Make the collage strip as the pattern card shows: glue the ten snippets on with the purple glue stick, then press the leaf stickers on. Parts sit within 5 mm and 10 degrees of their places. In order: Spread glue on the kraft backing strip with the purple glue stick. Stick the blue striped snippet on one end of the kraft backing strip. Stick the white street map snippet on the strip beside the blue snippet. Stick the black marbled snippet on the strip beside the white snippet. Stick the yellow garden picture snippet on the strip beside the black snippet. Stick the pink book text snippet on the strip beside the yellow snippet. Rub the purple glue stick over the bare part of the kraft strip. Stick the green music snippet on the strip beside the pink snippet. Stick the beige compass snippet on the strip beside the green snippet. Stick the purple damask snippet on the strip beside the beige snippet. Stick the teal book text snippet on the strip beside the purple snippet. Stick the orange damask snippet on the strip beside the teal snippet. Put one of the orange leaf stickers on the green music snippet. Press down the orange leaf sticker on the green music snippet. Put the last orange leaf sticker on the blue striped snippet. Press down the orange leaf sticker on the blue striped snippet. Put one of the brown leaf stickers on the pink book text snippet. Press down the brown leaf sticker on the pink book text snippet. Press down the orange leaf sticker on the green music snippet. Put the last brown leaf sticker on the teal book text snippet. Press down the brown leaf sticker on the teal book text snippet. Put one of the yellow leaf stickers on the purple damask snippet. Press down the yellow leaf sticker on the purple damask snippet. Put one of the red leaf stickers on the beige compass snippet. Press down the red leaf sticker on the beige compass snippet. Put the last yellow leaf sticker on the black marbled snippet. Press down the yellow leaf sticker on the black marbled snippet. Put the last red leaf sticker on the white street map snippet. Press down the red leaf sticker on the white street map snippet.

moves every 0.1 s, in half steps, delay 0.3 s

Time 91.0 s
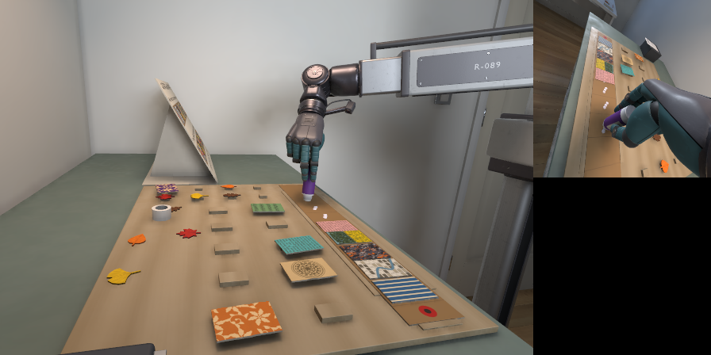C515 R527541416501600500473501404019t515527622i524561622m506561622r492529564l483531556e554488437

R485490536
R485498554
R488506557
R494514545
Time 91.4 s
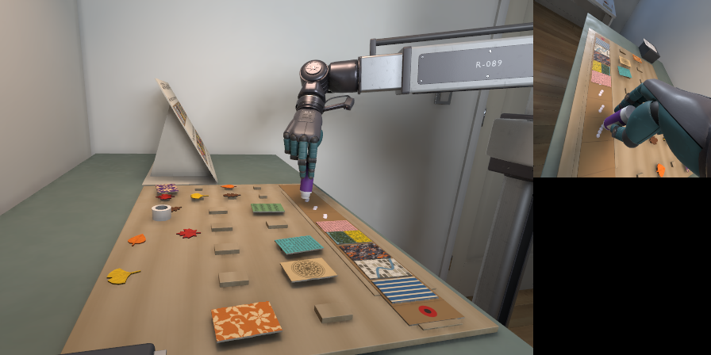C515 R525538417500600500473500404019t515527622i524561622m506561622r492529564l483531556e552486439

R499516528
R503512520t502519494i498491498
R507506522
R508502527
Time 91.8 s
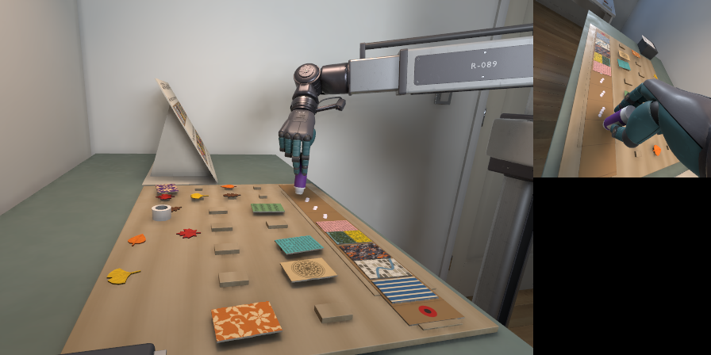C515 R523541427500600500473500404019t515527622i524561622m506561622r492529564l483531556e550488447

R506500528
R505494524
R503486520
R497484535
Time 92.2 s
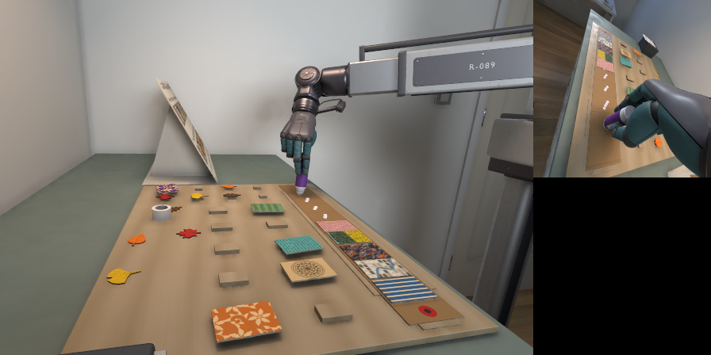C515 R525541432500600500473500404019t516527622i524561623m506561622r492529564l483531556e551488451

R489490551
R485498556
R483506548
R487514522
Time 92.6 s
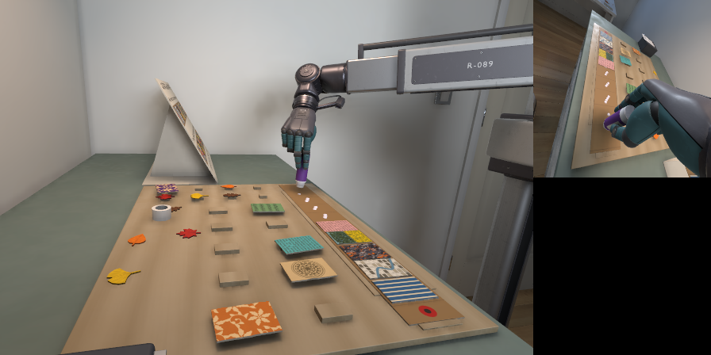C515 R524538439500600500473500404019t516527622i524561623m506561622r492529564l483531556e551486457

R492518496
R493512478
R492504473
R491502472
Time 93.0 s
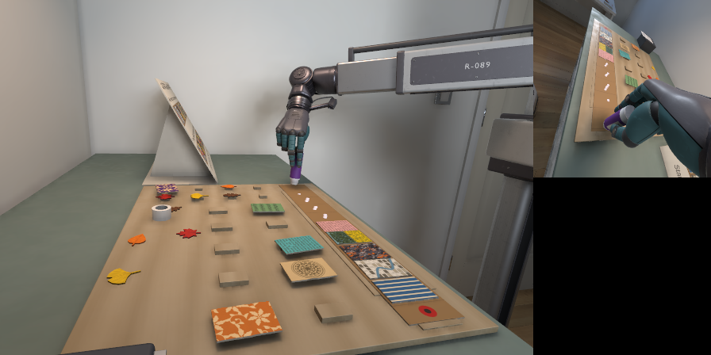C515 R522541445500600500473500404019t516527622i524561623m506561622r492529564l483531556e548488462

R490500470
R491486474
R491472482
R496476491
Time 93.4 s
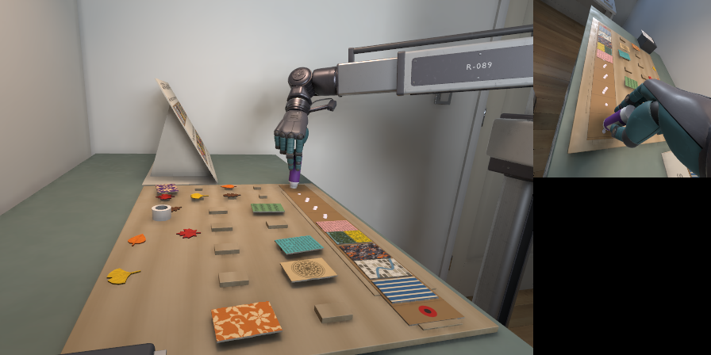C515 R521541439501600500473501404019t516527622i524561623m506561622r492529564l483531556e547488457

hold
R499500498
hold
hold
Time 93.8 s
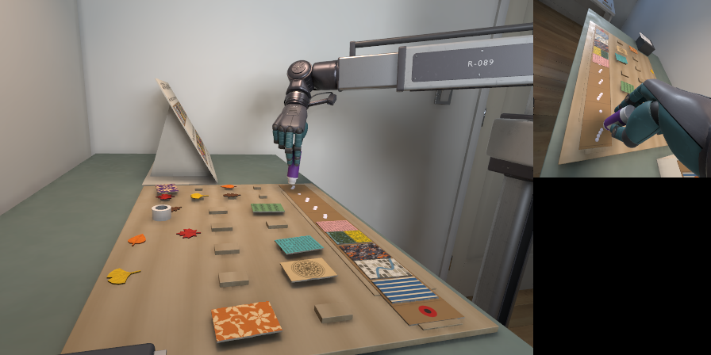C515 R520537437500600500473500404019t516527622i524561623m506561622r492529564l483531556e546485455

R499500498
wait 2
R490490493500504500500
R481482485498510501500
R465484471497516502500
R450492457496524501500
R435498447496530501500
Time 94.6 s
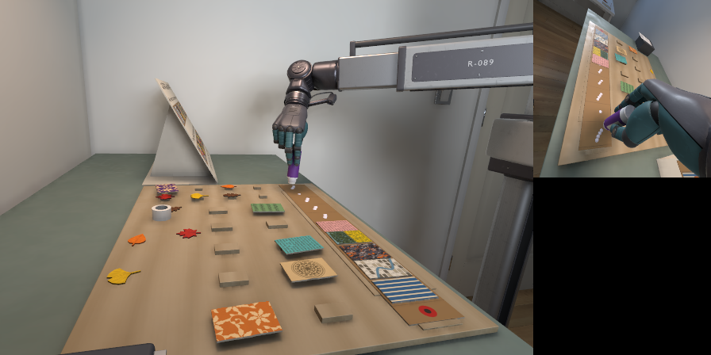C515 R519536436500600500471500404019t516527622i524561623m506561622r492529564l483531556e546484454

R427500440495534504500
R424500437494536505500
R426500438494536505500m500491496
R426500438496536505500
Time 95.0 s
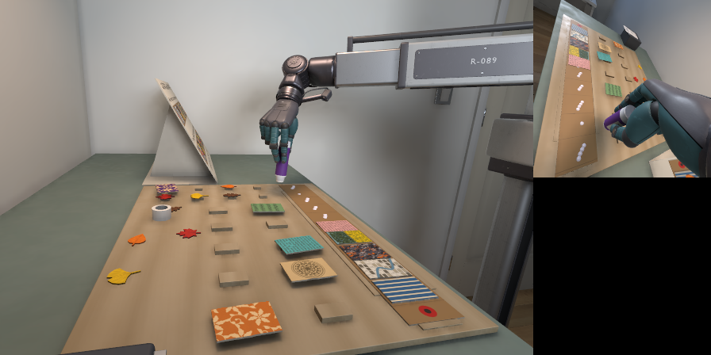C515 R508534427500600497455497411019t516527622i524561623m506561622r492529564l483531556e540484446

R424500437496538505500
R426500436495538506500
R426500436495536506500
R424500437496536508500
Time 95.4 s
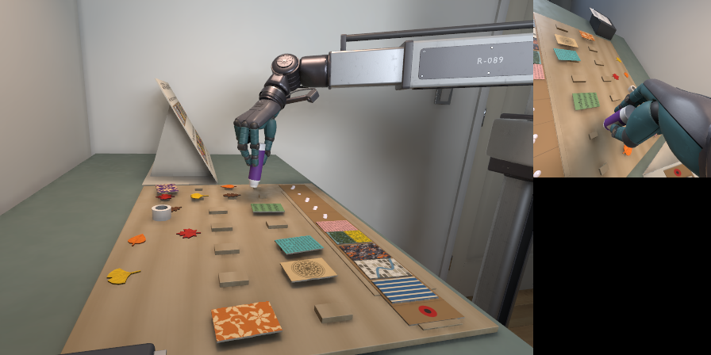C515 R493534414496600495434493425019t516527622i524561623m506561622r492529564l483531556e534485433

R424500437498536507500
R427500437498536507500
R428500439499534508500
R435500444499532508500
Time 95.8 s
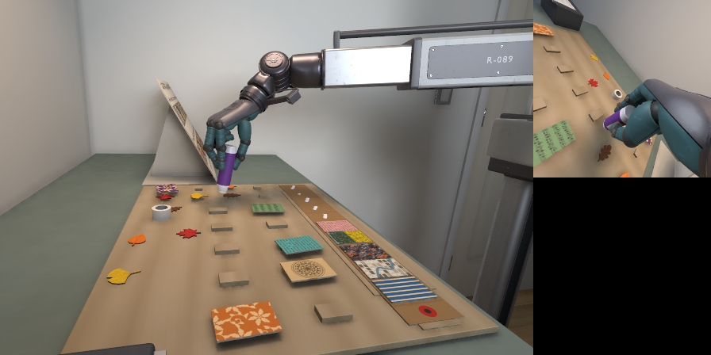C515 R477534401491599493417489445019t516527622i524561623m506561622r492529564l483531556e526486419

R444500452498528507500
R455500461499522506500
R465500471501516504500
R480500483500510503500
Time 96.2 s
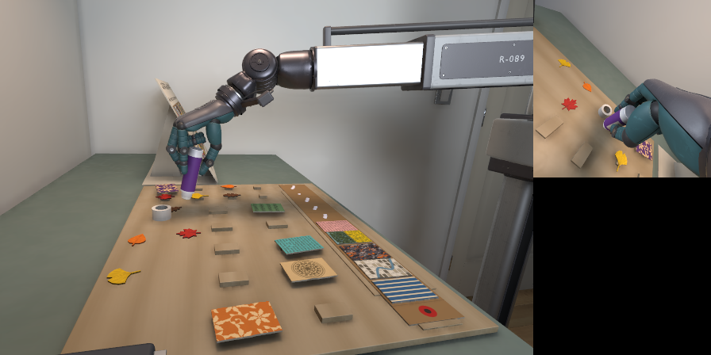C515 R463534389485599494407484466019t516527622i524561623m506561622r492529564l483531556e519487404

hold
hold
R500500500
hold
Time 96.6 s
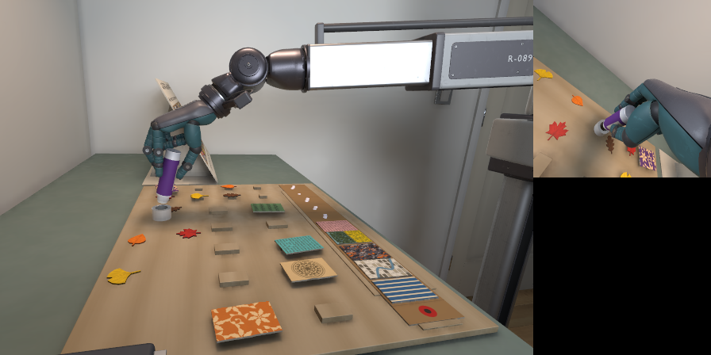C515 R457534383483598495405482476019t516527622i524561623m506561622r492529564l483531556e516488398

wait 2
R496510501
R493522500
R494524499
R498518501
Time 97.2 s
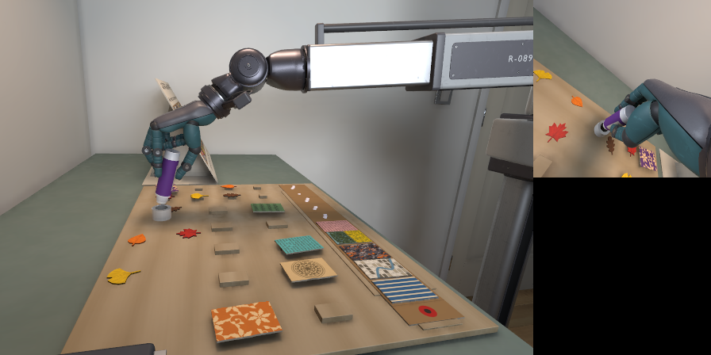C515 R458534383483598495405482476019t516527622i524561623m506561622r492529564l483531556e516488398

R503510500
R503506500500500497500
R497504500500500487500
R486506501500500477500
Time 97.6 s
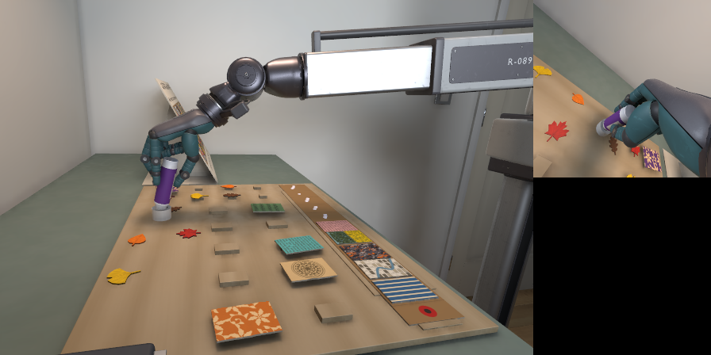C515 R457538383483598495405482476019t516527622i524561623m506561622r492529564l483531556e516491398

R478510501500500470500
R477510500500500470500
R486506501500500480500
hold
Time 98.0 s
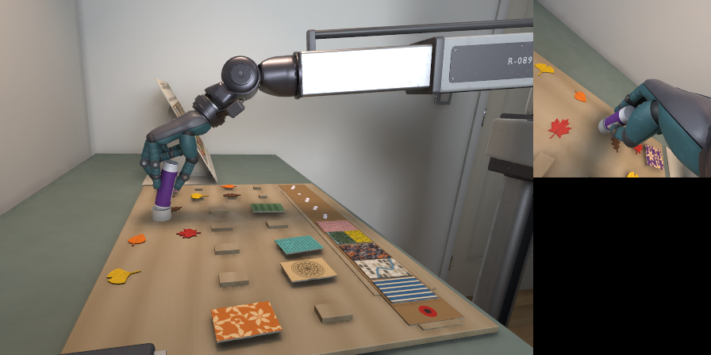C515 R456540383493600496403492476019t516527622i524561623m506561622r492529564l483531556e508489398

R500504500
R500504500500500500500
R500502500
R500488500
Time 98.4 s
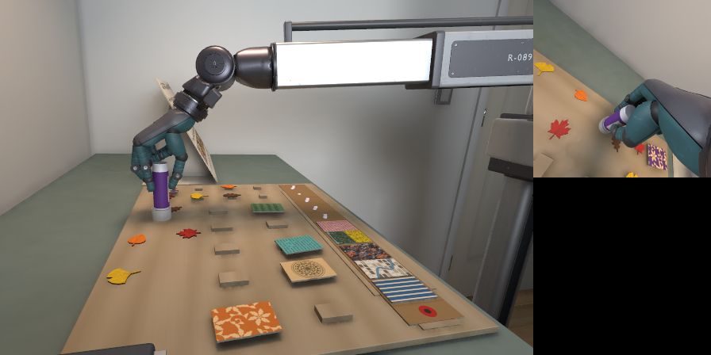C515 R454540383505600496403504476019t516527622i524561623m506561622r492529564l483531556e502488398

R502472503500498500500
R518460517500492500500
R536456531500484500500
R556462548501476502500
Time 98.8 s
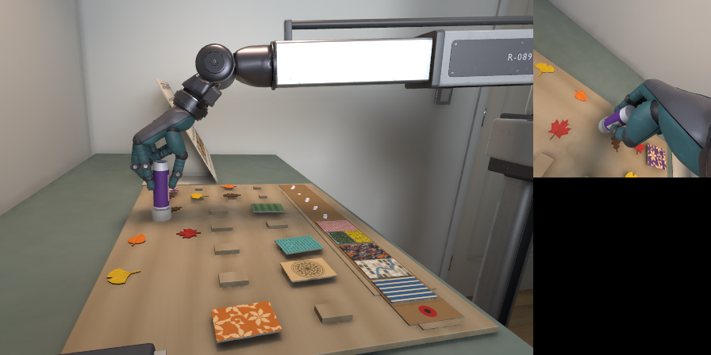C515 R454538384505600496403504475019t516527622i524561623m506561622r492529564l483531556e502485398

R569470558501470502500
R578476566501468502500
R579478568500466500500
R580478570500466500500
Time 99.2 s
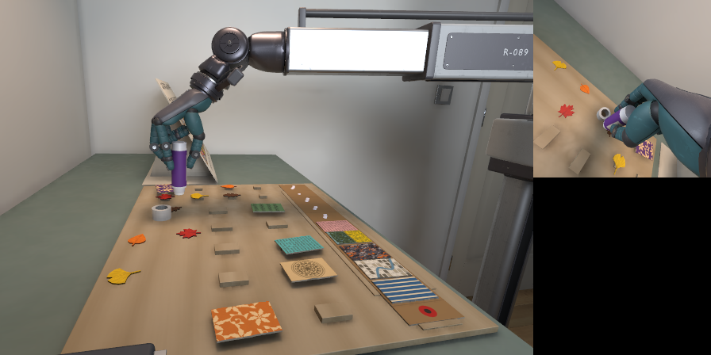C515 R463531391505600497407503463019t516527622i524561623m506561622r492529564l483531556e508480405

R580478570500466500500
R582482568500464500500
R581490567500464500500
R580504570500464500500
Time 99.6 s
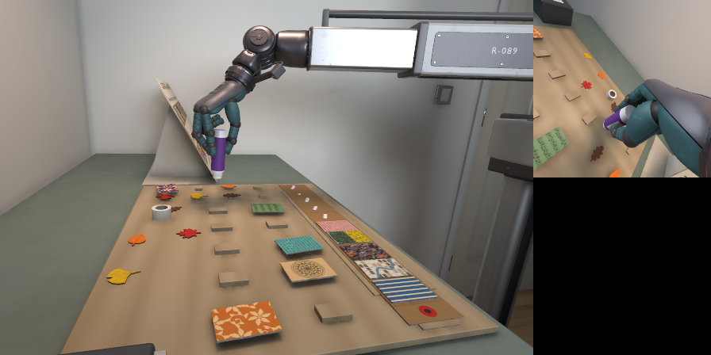C515 R481525407504600499420502440019t516527622i524561623m506561622r492529564l483531556e524475425

R580516570501466502500
R579524568500466500500
R580526565500466500500
R579526568500466500500
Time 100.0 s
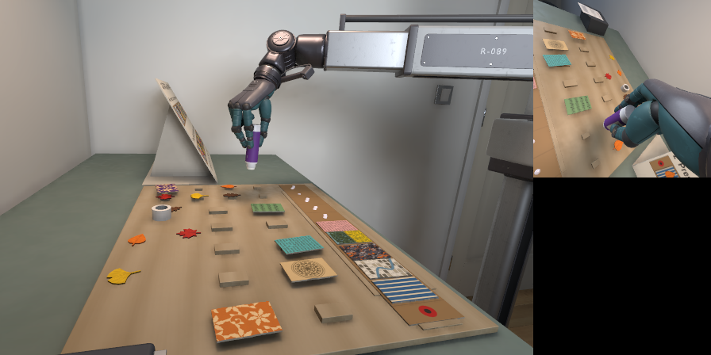C515 R498525422502600500437501422019t516527622i524561623m506561622r492529564l483531556e536475440

R578526566500466500500
R569526561500470500500
R560524552500474500500
R545526539502480499500
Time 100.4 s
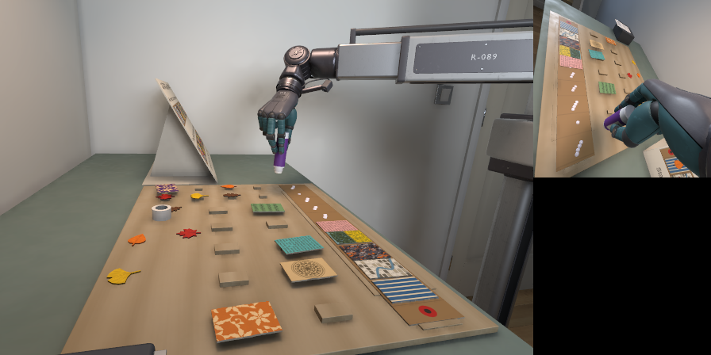C515 R514531436500600500458500409019t516527622i524561623m506561622r492529564l483531556e546480454

R529530525502486499500
R514530512500492497500
R505526504
R500524500
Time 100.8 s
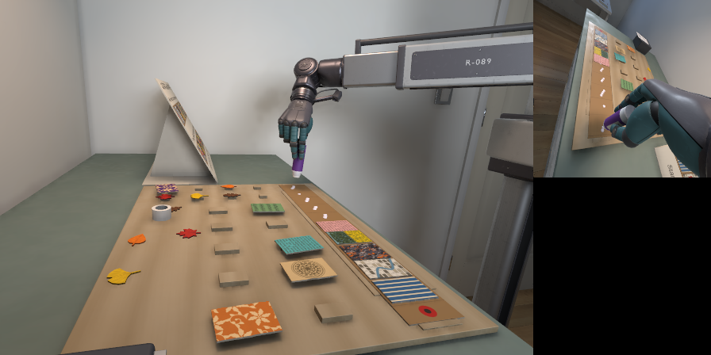C515 R524536444499600500472500404019t516527622i524561623m506561622r492529564l483531556e551484461

R497520500t503519493i498490497m499491497
hold
R499504498
hold
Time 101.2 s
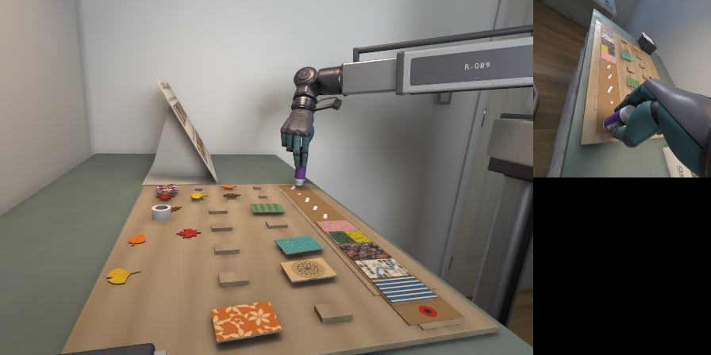C515 R525541445500600500473500404019t516527622i524561623m506561622r492529564l483531556e551488462

Rt501516495m500492497
Rt501518494m500491496
hold
hold
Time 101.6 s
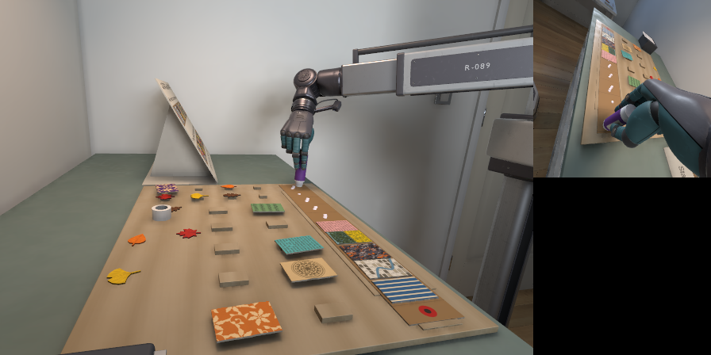C515 R525541445500600500473500404018t516528621i524562623m506561623r492529564l483531556e551489462

R497504492
R495504486
R493504480
R491504479
R493504480
R493502480
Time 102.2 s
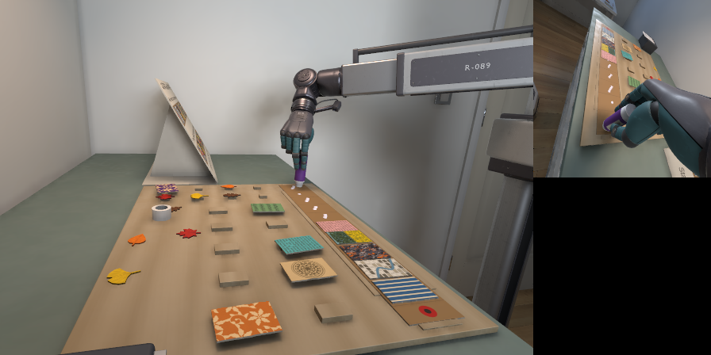C515 R525541443500600500473500404018t516528621i523562623m506561623r492529564l483531556e550489460

R494494479
R497488480
R516488478
R535496476t500518494
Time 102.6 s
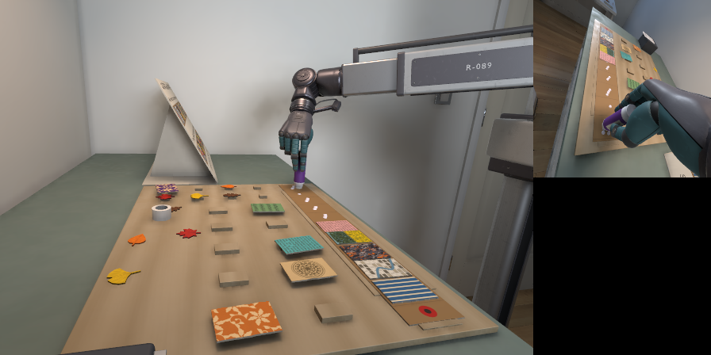C515 R524541440501600500473500404018t516528621i524562623m506561623r492529564l483531556e550488457

R527508477
R507516480
R494512482
R493506480
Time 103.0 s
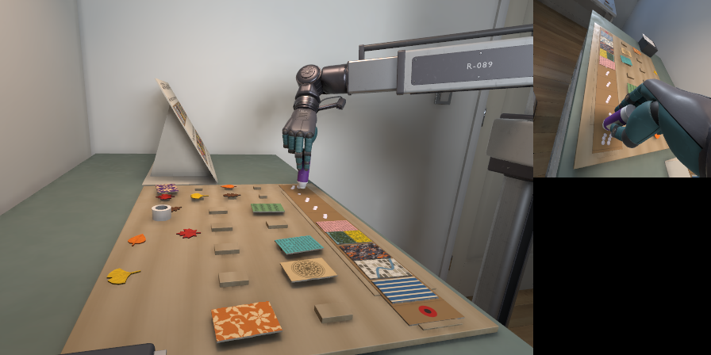C515 R528540435500600500473500404019t516528621i523562623m506561623r492529564l483531556e555487453

R493504480
R493504480
R493504480
R493500480
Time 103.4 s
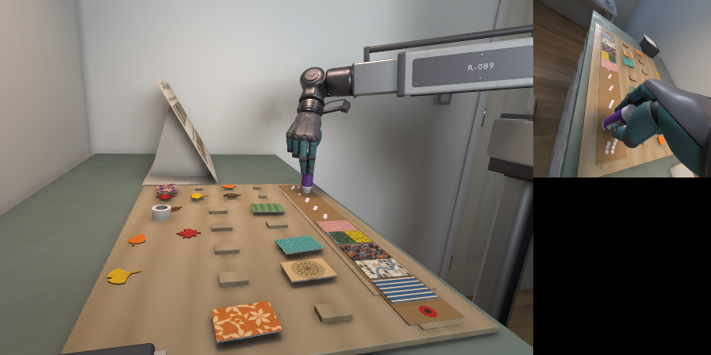C515 R528541432500600500473500404018t515528621i523562623m506561623r492529564l483531556e554488451

R493486480
R492474483
R494476489
hold
